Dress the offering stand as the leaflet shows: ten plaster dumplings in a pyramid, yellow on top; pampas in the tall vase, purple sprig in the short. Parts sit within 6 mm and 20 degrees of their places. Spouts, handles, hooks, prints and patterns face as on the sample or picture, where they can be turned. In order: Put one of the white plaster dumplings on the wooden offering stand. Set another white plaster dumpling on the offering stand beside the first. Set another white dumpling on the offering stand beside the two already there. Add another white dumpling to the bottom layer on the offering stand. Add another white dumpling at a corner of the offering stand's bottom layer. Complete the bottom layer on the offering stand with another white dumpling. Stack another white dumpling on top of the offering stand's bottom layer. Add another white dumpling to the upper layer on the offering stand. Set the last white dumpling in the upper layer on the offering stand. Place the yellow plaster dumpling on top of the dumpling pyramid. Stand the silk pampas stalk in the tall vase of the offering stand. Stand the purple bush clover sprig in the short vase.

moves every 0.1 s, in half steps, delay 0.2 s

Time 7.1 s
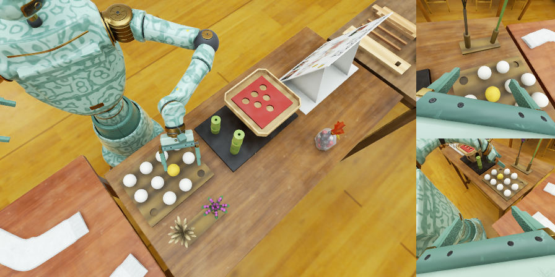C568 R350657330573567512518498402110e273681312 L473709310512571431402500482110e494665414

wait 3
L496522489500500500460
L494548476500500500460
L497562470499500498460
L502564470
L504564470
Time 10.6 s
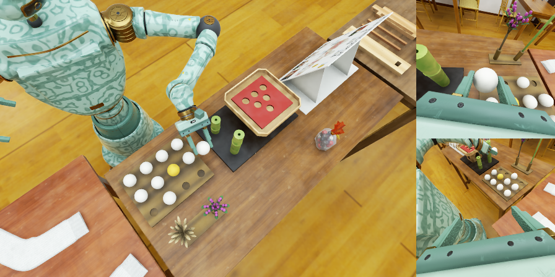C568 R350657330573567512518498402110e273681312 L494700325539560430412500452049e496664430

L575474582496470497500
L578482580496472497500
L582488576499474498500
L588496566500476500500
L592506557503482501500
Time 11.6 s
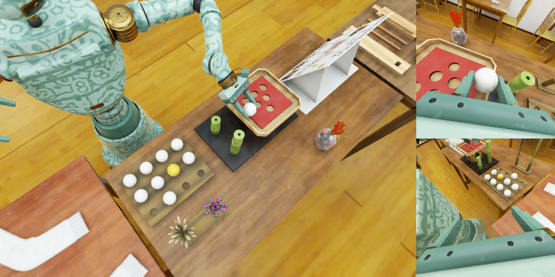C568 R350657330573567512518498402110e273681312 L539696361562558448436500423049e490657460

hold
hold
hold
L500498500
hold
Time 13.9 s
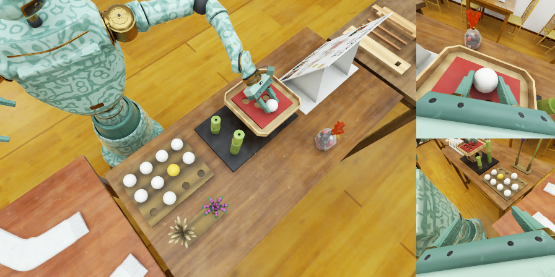C568 R350657330573567512518498402110e273681312 L561705370562559448436500423049e490658460

hold
L494488506
L484468513
L467450515
L446442514
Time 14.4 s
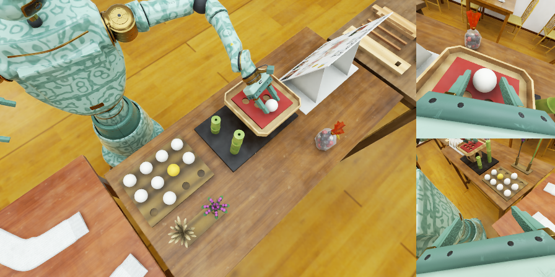C568 R350657330573567512518498402110e273681312 L560703371562559448436500423064e490657460

L426448497
L410466476501500502500
L403480460504502503500
L400490450
L400498445502502504500
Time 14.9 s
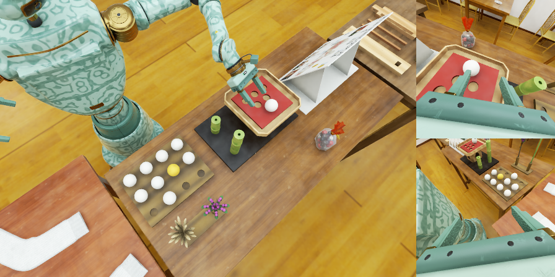C568 R350657330573567512518498402110e273681312 L541691370562560449436500423064e486654467

L401502444502502504500
L401506444502502504500
L401508444502502504500
L401510444504504503500
L401512444504504503500e520522412
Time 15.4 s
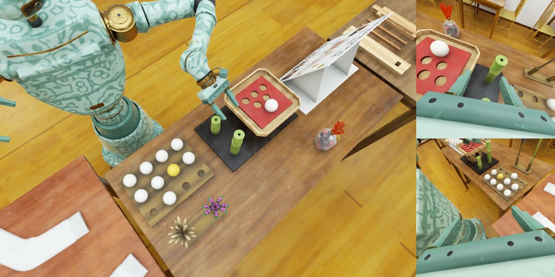C568 R350657330573567512518498402110e273681312 L515691355559562449435500424064e491657457

L402514446502504504500
L403516448501504502500
L402518451501504502500
L402520453500506500500
L403522455500506500500
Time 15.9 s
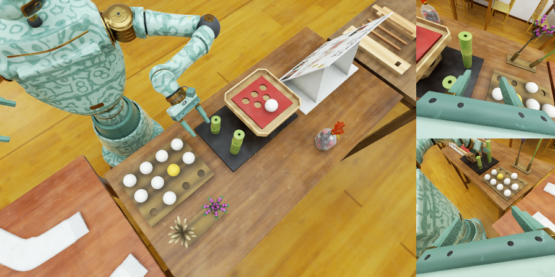C568 R350657330573567512518498402110e273681312 L488695340556565448432500427064e496664432

L399524457500506500500
L400526459500508500500
L399530461500508500500
L399534469500508500500
L399538473498506501500
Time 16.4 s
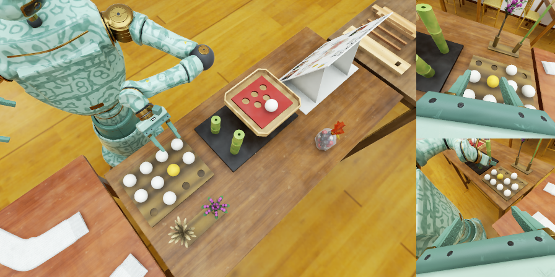C568 R350657330573567512518498402110e273681312 L460702328553565445428500431064e490672403

L401544477498506501500
L408550482500506500500
L426558486500504500500
L455562488
L480548493
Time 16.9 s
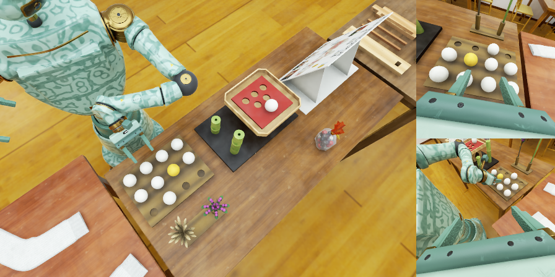C568 R350657330573567512518498402110e273681312 L434715321550565442424500435064e475680381

L494522497
hold
hold
hold
L512526489
L520552478
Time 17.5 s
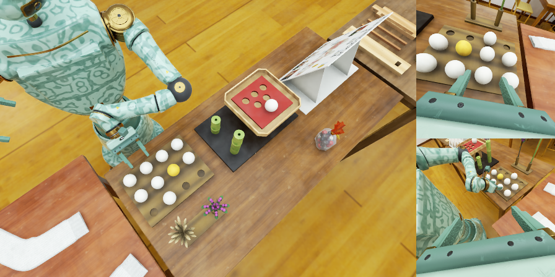C568 R350657330573567512518498402110e273681312 L430723319550565442424500435064e469686378

L520552478
L515538485
L509524491
L506514494
L504506498
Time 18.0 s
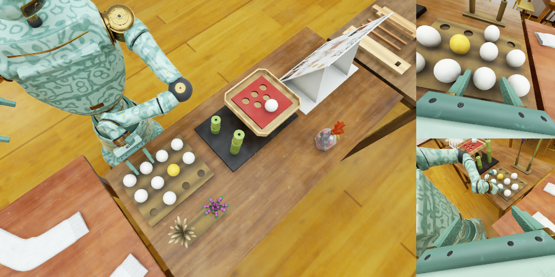C568 R350657330573567512518498402110e273681312 L434733315550564442424500435064e470688380

hold
hold
L500500500500500500482
L500500500
hold
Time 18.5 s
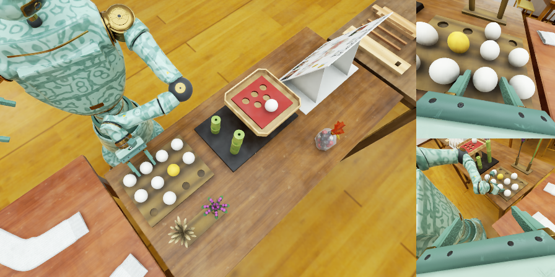C568 R350657330573567512518498402110e273681312 L434735314550565442424500435064e470688380

hold
L498494501
L498474501e504484495
L504452503
L521434509
L539424517
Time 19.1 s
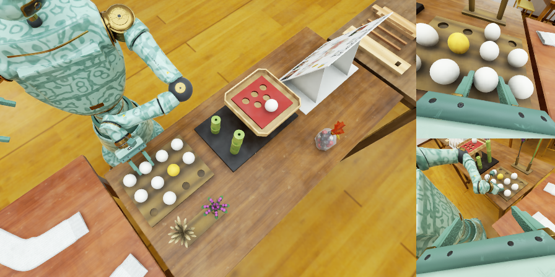C568 R350657330573567512518498402110e273681312 L434733314550564442424500435049e470687380

L557424526
L573430533
L582438537
L586444540
L589450542
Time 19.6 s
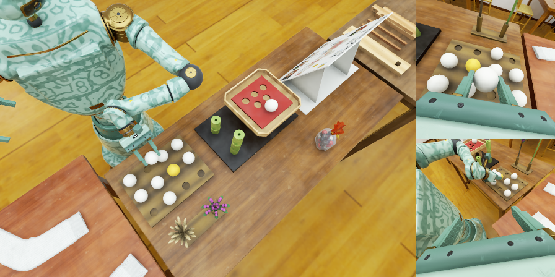C568 R350657330573567512518498402110e273681312 L446714320549565442424500435049e481676388

L591454546
L589460547
L590466549
L594470551
L595474553
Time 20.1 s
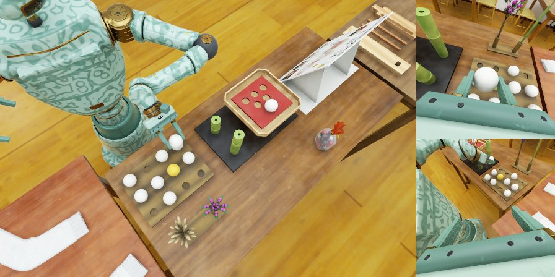C568 R350657330573567512518498402110e273681312 L468702330549565442424500435049e494666415

L594478556
L592482557
L592486559
L590492560
L591494562
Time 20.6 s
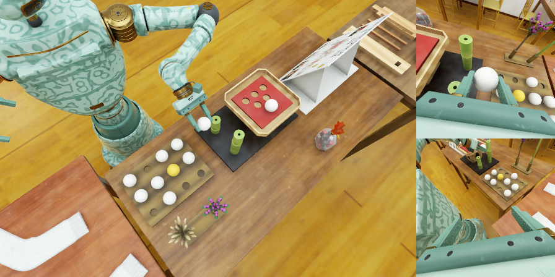C568 R350657330573567512518498402110e273681312 L496694346549564441424500435049e495660446

L588498566
L585504568e469490565
L583508569
L583512569
L578518567
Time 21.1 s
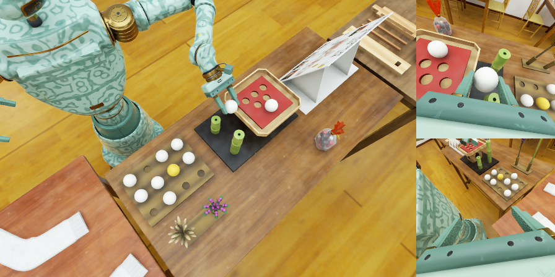C568 R350657330573567512518498402110e273681312 L521693363549564441424500435049e487655467

L566518555
L557516542
L533510523
Le500508500
hold
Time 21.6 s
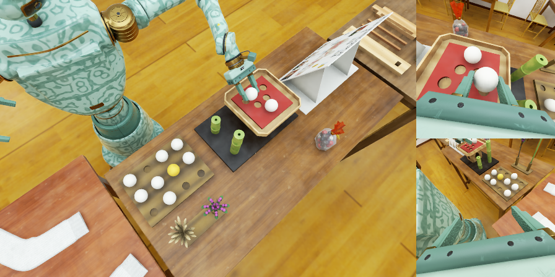C568 R350657330573567512518498402110e273681312 L541698379550564441424500435049e481652475

hold
L518500504
L537502509
L551504513
L556508515
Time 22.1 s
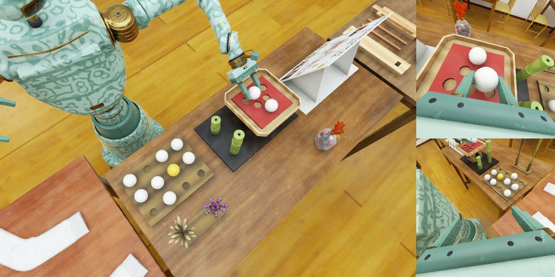C568 R350657330573567512518498402110e273681312 L544698381550564441424500435049e481653475

L550514512
L536522508502500499500
L522522502
L510520497500500500500
L502514499
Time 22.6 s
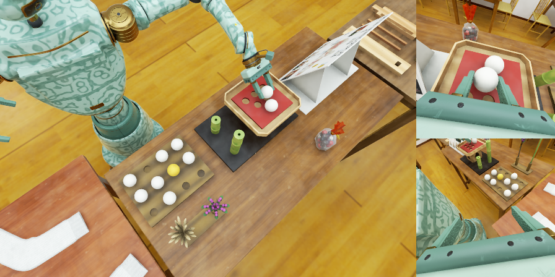C568 R350657330573567512518498402110e273681312 L557702383550564442424500435049e484654471

L500508500
hold
L499500498
hold
hold
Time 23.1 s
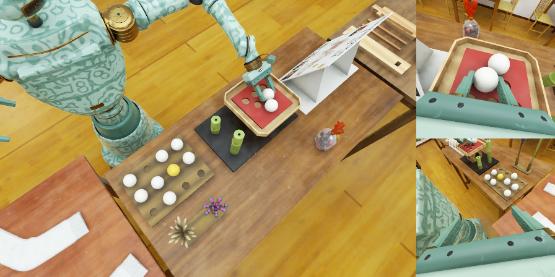C568 R350657330573567512518498402110e273681312 L558705383550564442424500435049e485655469

hold
L498500501500500500515
hold
hold
L500498500
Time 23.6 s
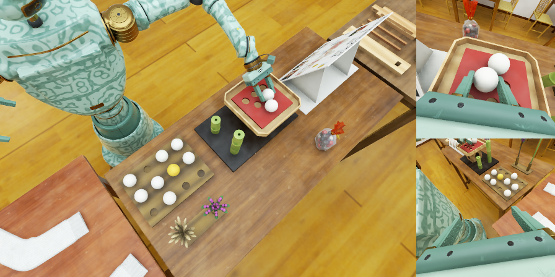C568 R350657330573567512518498402110e273681312 L558705383550564442424500435058e485655469

L499494503
L492478511
L482458517
L467440511
L452432496
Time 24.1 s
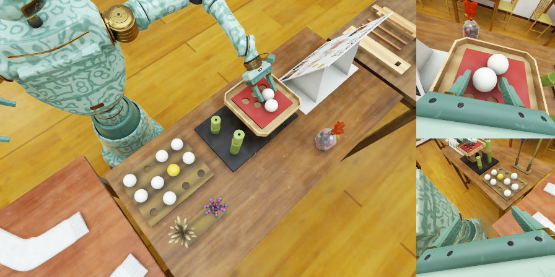C568 R350657330573567512518498402110e273681312 L557704384550564442424500435064e485654471

L436446466e495500507
L425466441500502500500e504506495
L420480428e515506481
L418490429500504500500
L415494428
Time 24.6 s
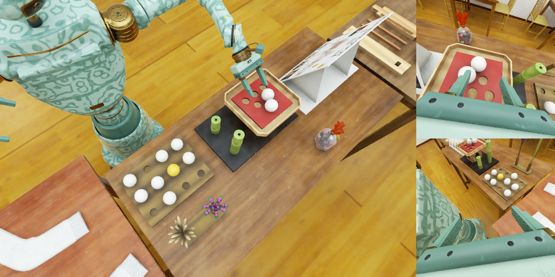C568 R350657330573567512518498402110e273681312 L543689378549564441423500436064e482653474

L412500430500504500500
L410502431498504501500
L411504432498504501500
L411506437500504500500
L407508439500506500500
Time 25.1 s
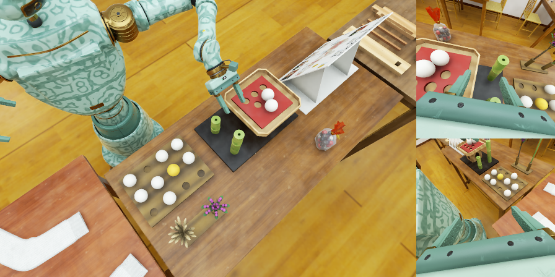C568 R350657330573567512518498402110e273681312 L519689359548564440421500438064e488655464

L406508440
L404510441500504500500e520518407
L406512444500504500500
L403514448500504500500
L402518451501504502500
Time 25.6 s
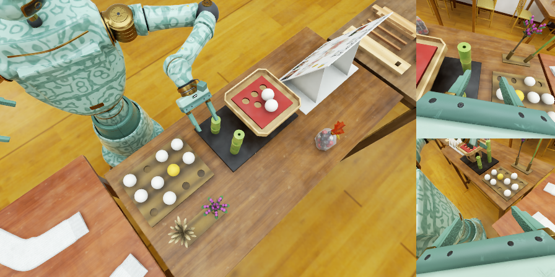C568 R350657330573567512518498402110e273681312 L494691342545564438419500441064e495660443

L401518452501504502500
L400518454498504501500
L398520455498506501500
L397524458e467514393
L399526462500504500500e457514396
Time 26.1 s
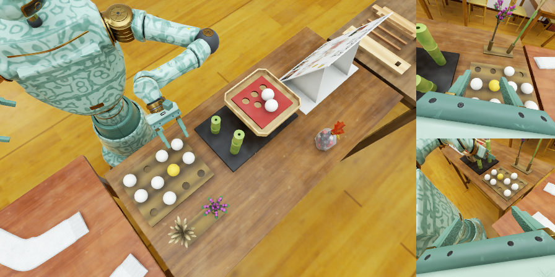C568 R350657330573567512518498402110e273681312 L467696328543564437417500444064e494666414

L398530464500504500500
L400534468500504500500
L401536469500504500500
L402542471500504500500
L408552473500504500500
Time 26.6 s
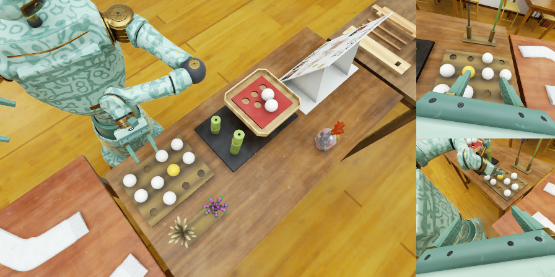C568 R350657330573567512518498402110e273681312 L439704317540564435415500447064e481672386

L418558474
L444560476498502501500
L470556478
L491534487
hold
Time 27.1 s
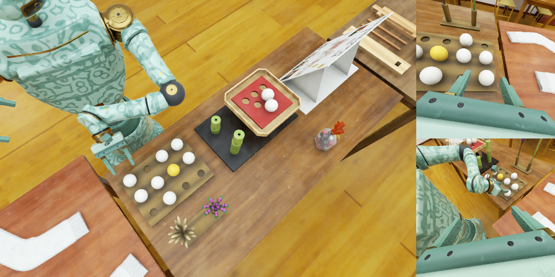C568 R350657330573567512518498402110e273681312 L417718309539564434414501449064e463682370

L501500502
L501500502
L504504498
L509526488
L515548478
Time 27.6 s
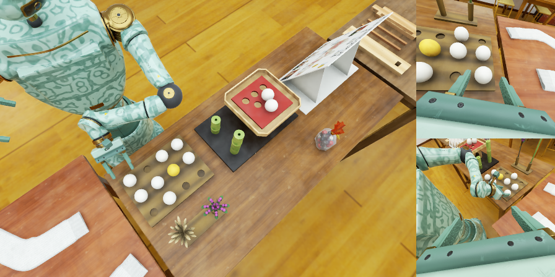C568 R350657330573567512518498402110e273681312 L415723307539564434414500450064e461684370

L516550475
L512538480
L508524489
L504514495
hold
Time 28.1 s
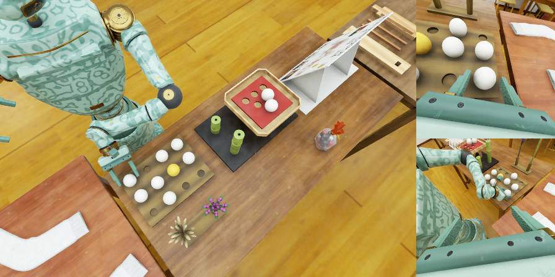C568 R350657330573567512518498402110e273681312 L419733302539564434414500449064e461686371

hold
hold
L500498500501500502482
hold
hold
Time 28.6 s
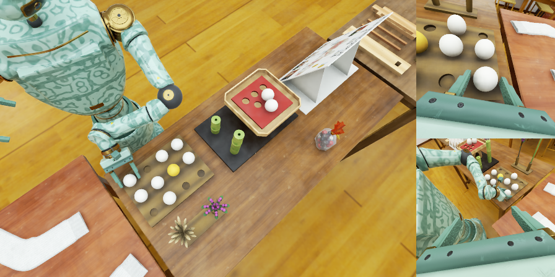C568 R350657330573567512518498402110e273681312 L419735301539564434414500450064e461687371

hold
L498486501
L498464501
L510442506
L529428516499496498500
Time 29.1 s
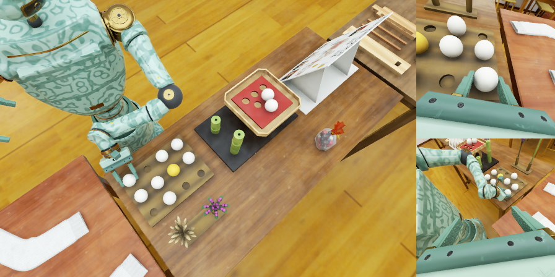C568 R350657330573567512518498402110e273681312 L419733301538565434414500450049e461686371

L549426528499492498500
L568432538500484500500
L582440546500478500500
L590448551502472499500e548462538
L593454554502468499500
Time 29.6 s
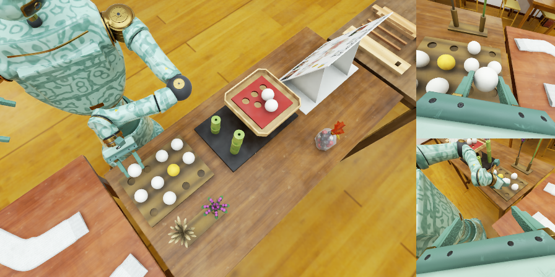C568 R350657330573567512518498402110e273681312 L431715308543564437418499443049e470679375

L596458555500466500500
L597464557500466500500
L600468557502466499500
L597472557501466497500
L598474558499466498500
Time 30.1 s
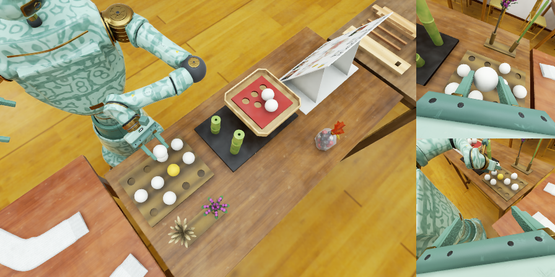C568 R350657330573567512518498402110e273681312 L457703323559565452438499422049e483669388

L600476557500466500500
L600478557502466499500
L598482558502466499500
L598482558500466500500
L600484557500466500500
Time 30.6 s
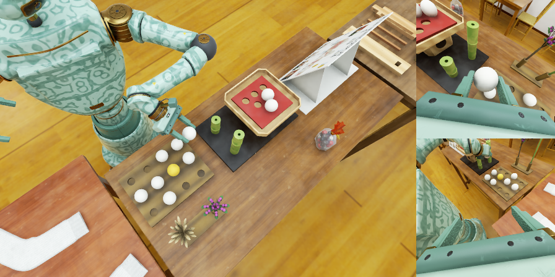C568 R350657330573567512518498402110e273681312 L483697338571564473464500407049e492661405

L600488557500466500500
L600490557500468500500
L597492557500468500500
L596496555502470499500
L596498555501472497500
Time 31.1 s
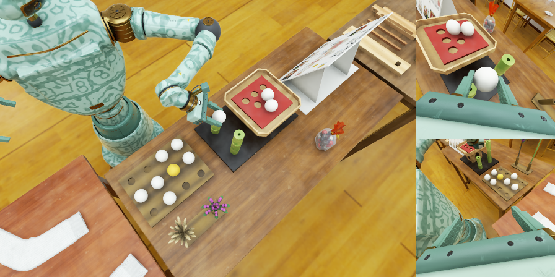C568 R350657330573567512518498402110e273681312 L511694354576565496495500400049e496659422

L594504551499476498500
L593510550500484500500
L586514544500492500500
L570520537499496498500
L547518524
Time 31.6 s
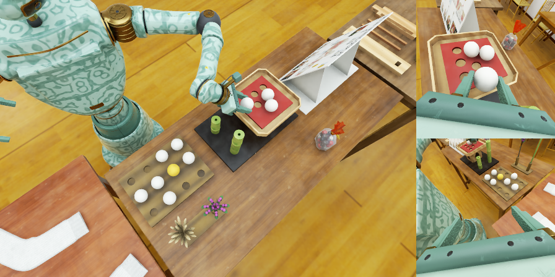C568 R350657330573567512518498402110e273681312 L537695368575565513517501401049e496660432

L519510510
hold
hold
hold
hold
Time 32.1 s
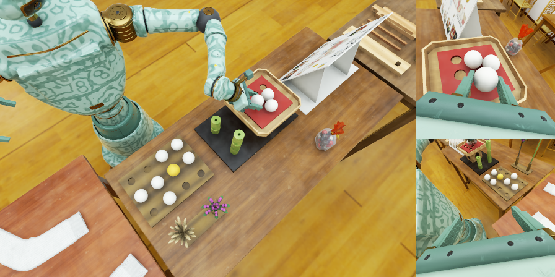C568 R350657330573567512518498402110e273681312 L545698373575564514518500402049e496661437

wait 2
L498500501
hold
L500500500
hold
L501502502
L509514513
L520528523
L518530520
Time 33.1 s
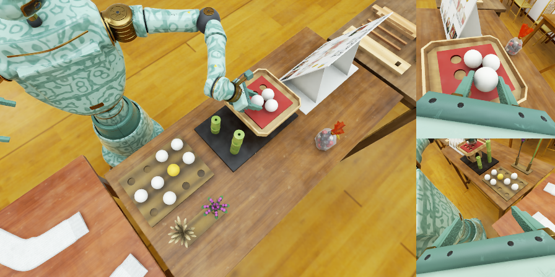C568 R350657330573567512518498402110e273681312 L545699373575564514518500402049e496661437

L507524510
L501514502
L500508500
hold
L500500500
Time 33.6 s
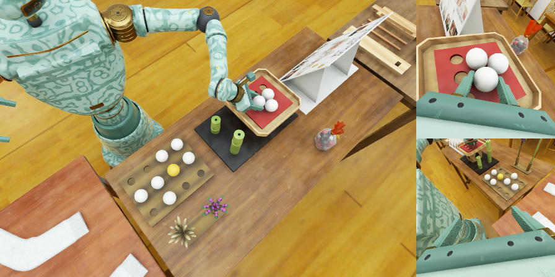C568 R350657330573567512518498402110e273681312 L548705376575564514518500402049e495662439

hold
hold
L500500500500500500514
hold
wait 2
L494488501
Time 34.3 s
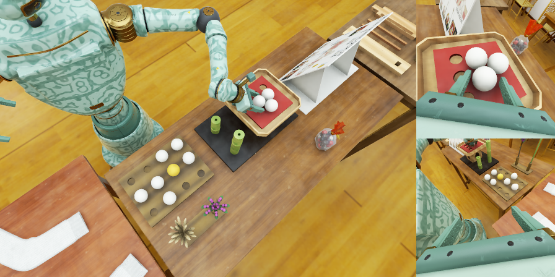C568 R350657330573567512518498402110e273681312 L549706376575564514518500402063e495662439

L481468499
L464452492
L445446482
L426456469500504500500
L413472457500510500500
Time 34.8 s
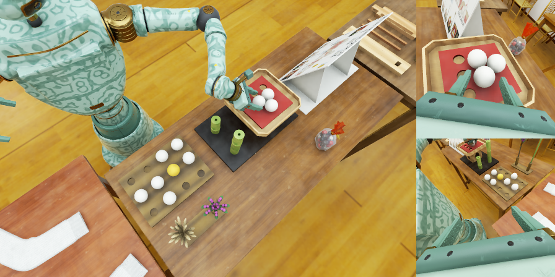C568 R350657330573567512518498402110e273681312 L544700375575564513518500402063e496661439

L404486450502516499500
L404494445502520499500e503492455
L403500443501524502500
L401502440501526502500
L401506440500528500500
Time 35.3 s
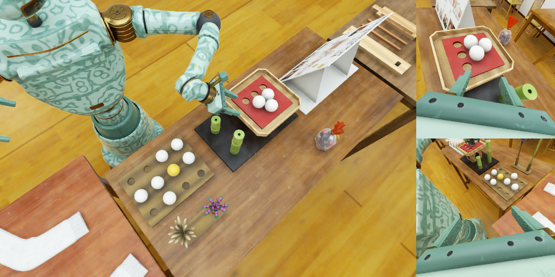C568 R350657330573567512518498402110e273681312 L521693364577564505506500400063e496660431

L401508440500528500500
L406510440500528500500
L405512438500528500500
L405512438499528503500e477490424
L405514438499528503500e476490427
